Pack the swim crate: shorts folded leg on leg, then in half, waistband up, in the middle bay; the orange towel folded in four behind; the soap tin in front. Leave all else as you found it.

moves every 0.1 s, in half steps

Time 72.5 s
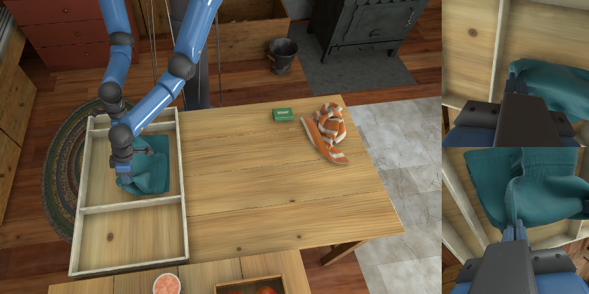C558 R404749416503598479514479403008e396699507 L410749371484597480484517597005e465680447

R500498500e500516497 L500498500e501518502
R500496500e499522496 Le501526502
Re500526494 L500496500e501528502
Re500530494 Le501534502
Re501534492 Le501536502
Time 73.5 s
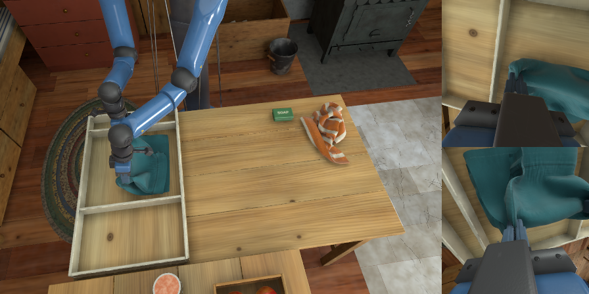C558 R403749416503598479514479403008e396716504 L410749371484597480484517597005e465698448

Re501534486 L500500500e499534496
R500500500e501530489 Le499528496
Re499522490 Le497522497
Re501518492 Le497516497
hold
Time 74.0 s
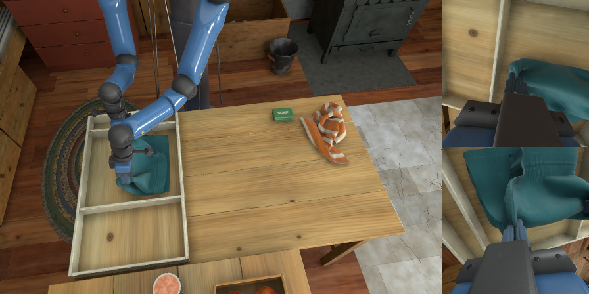C558 R403749416503598479514479403008e396723501 L410749370484597480484517597005e464706447

R500500500
hold
hold
hold
R487516500 L489516499
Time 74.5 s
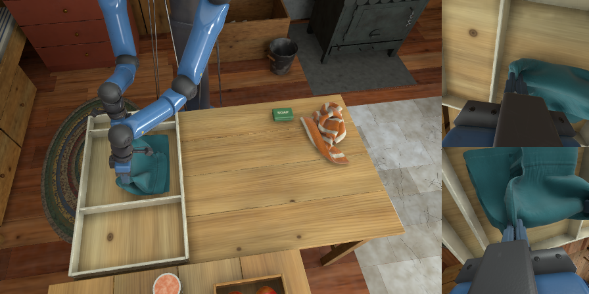C558 R403749416503598479514479403008e396724501 L410749370484597480484517597005e464706447

R475530498 L475530498
R470532496 L470534496
R472530498 L473530497
R475528498 L476526497
R480526499 L479524497
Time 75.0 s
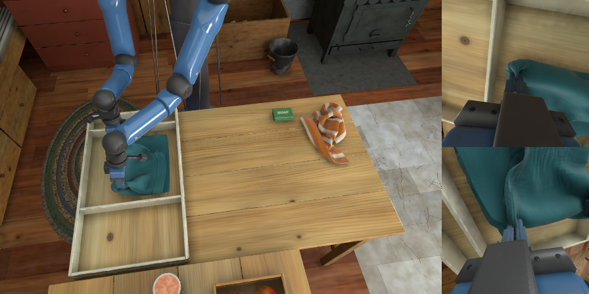C558 R396758415503598480514479403008e394724503 L402758369484597480484517597005e460702445

R483522499503500500500 L482522497501500502500
R483520499506500500500 L484522500
R483518496507500502500 L483518499501500502500
R485518497507500502500 L485518497501500502500
R486516499507500502500 L487516498503500503500
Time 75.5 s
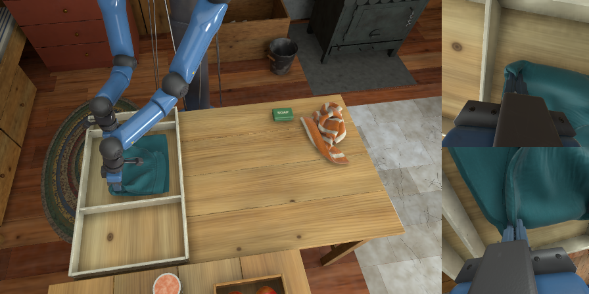C558 R391764414502599485514485402008e393724501 L398764369483597482484515597005e457698443

R489514499507500502500 L489514499
R492512499507500502500 L492512499501502502500
R492512499506500500500 L492510499501502502500
L494506500501500502500
L498502501
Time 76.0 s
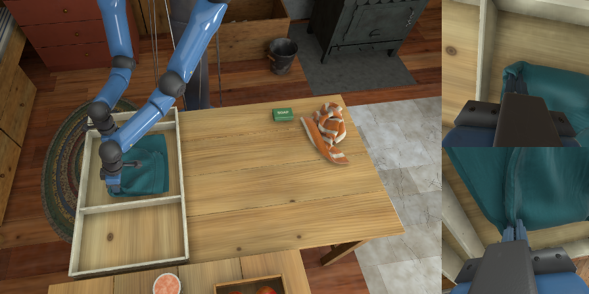C558 R389767414502599489515489402008e393723499 L396767369481597483484514598005e455695440

R500498500501500502500
hold
hold
hold
hold
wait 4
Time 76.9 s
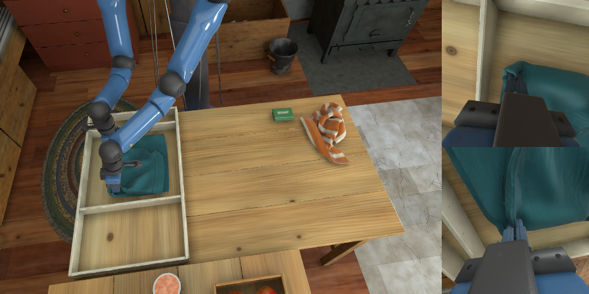C558 R389766414502599490515490402008e393723498 L396767369481597483484514598005e455695440

R497506500500500500510 L497506500500500500509
R496510501500500500517 L496510498500500500516
R495508504 L497506497
R498504507500500500526 L500502494500500500516
R499500511 L502500490
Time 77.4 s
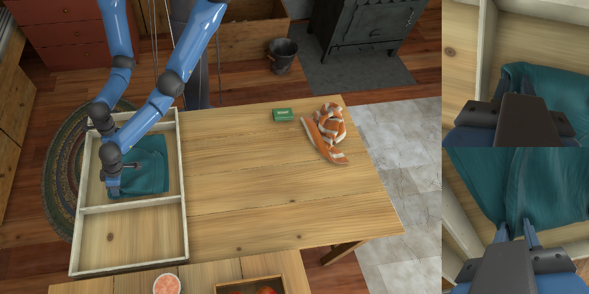C558 R388768415502599489515489402034e393723499 L396768368481597483484514598027e454693439

R499500517500500500509 L502500487500500500507
R499500517 L502498487
R497500515500500500509 L502498487500500500507e498490489
R498500513 L502500490
R499500511 L501500492
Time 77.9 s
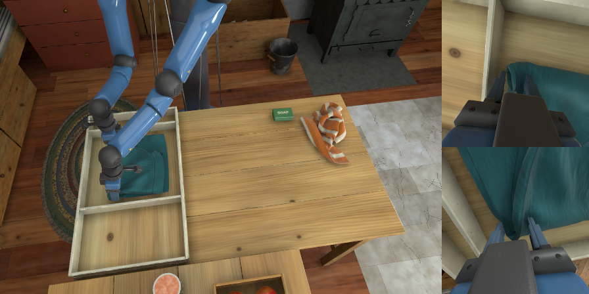C558 R388768419502599489515489402052e393725503 L396768364481597484484514598041e453689436

hold
hold
R500494500 L501494502
R500488500 L501488502497500500500
R501478502497500500500 L503480503
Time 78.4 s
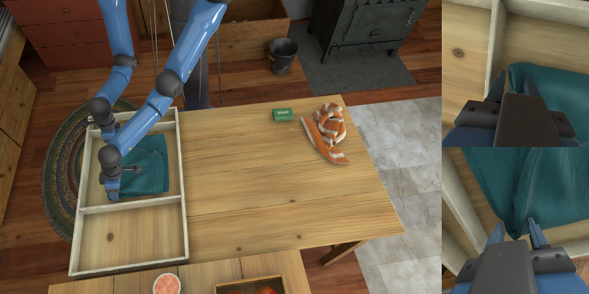C558 R388766419502599489515489402051e393725504 L396766364482597483484515598041e454690436

R503470503 L504472507497500500500
R503466503497500500500 L505464506
R503462503 L507462508
R501462504499500498500 L507462508497500500500
R503464503497500500500 L508464509497498500500
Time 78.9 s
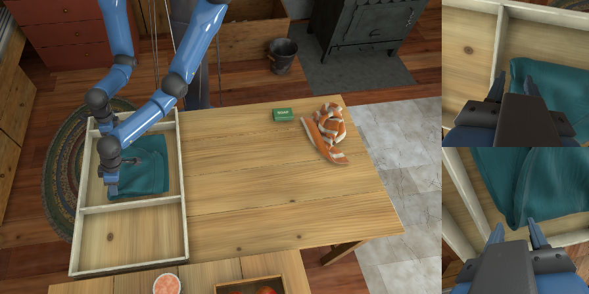C558 R388756420502599487514486402051e393725503 L398756366482596480484517597041e457697441

R504466505496504498500 L511468509500496497500
R507468505495506497500 L513468509502494499500
R508468506493506498500 L520468511502492499500
R512468508493508498500 L527468513502492499500
R515468508495508497500 L534468515502494499500
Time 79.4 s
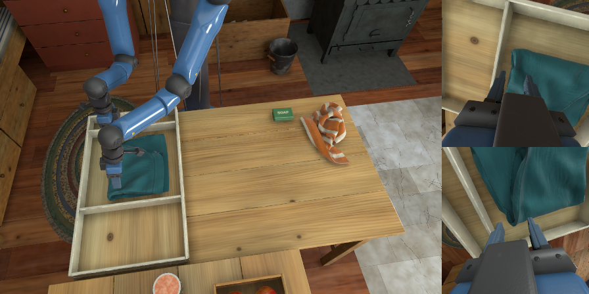C558 R391747422503598481508480402051e393725505 L404747369484597480478516596041e460702444

R518468508495506497500 L538466517502492499500
R520468511492508497500 L545468519503492497500
R523466512492508497500 L548466519503494497500
R525466510493506498500 L551466522502492499500
R525468510493506498500 L554466522502492499500
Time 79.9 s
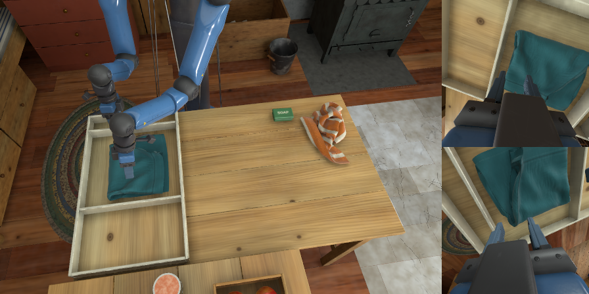C558 R396739424504596474502474404051e394726507 L415739374486597480472515595041e466708448

R519478510495506497500 L559466523503492497500
R508490503 L556468523503494497500
L534482515502496499500
R500500500 L510494505
hold
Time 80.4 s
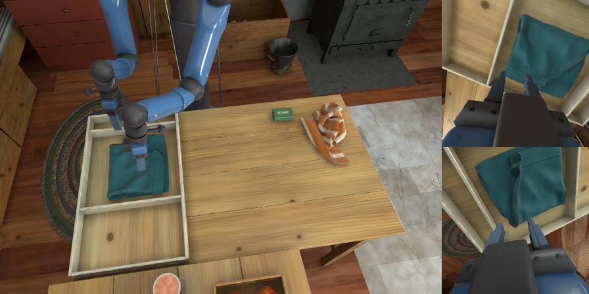C558 R399736426505596471499471404051e395726507 L426732379488597481467514593041e471711451

L499500498
hold
hold
R506502498501498502496 L536498498500502497500
R510506494503496503492 L571498497502504496500
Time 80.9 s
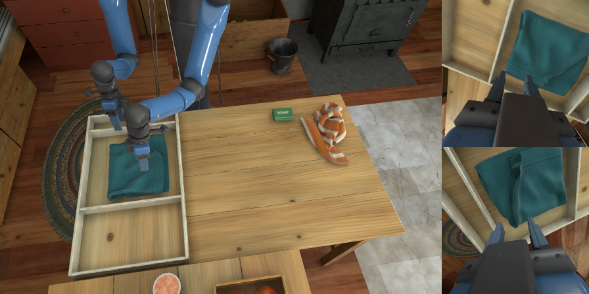C558 R399736425505596472500472404051e395726507 L432732378490598481469515594041e472712451

R515508490503496503500 L584500496502504496500
R516510488501496502488 L581500496502506496503
R518510487501496502500 L565502496
R518510487504496502500 L534500497500502497500
R509506492 L510500499
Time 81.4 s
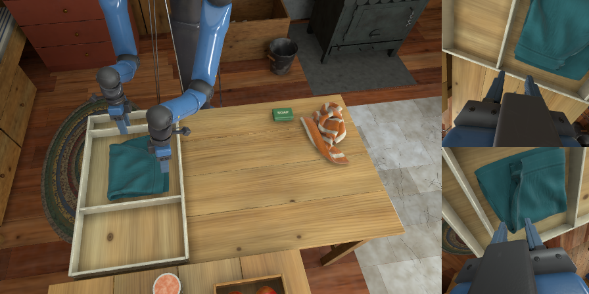C558 R404739422504597475504475403039e396725504 L448732377491598483473514595044e480714451

hold
hold
hold
hold
hold
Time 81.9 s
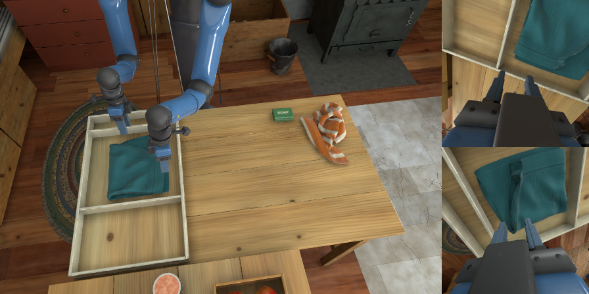C558 R404739422504597475504475403039e396725504 L448732377492598483472515595044e479714451

R500500500500500500480
hold
hold
hold
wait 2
R500498503500500500512
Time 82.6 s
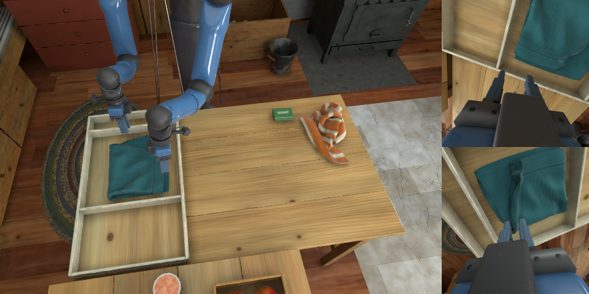C558 R404739422504597475504475403019e396725504 L448732377492598483472515595044e479714451

R499498508
R499500514500500500524
R497500515
R497498515500500500535
R498498513
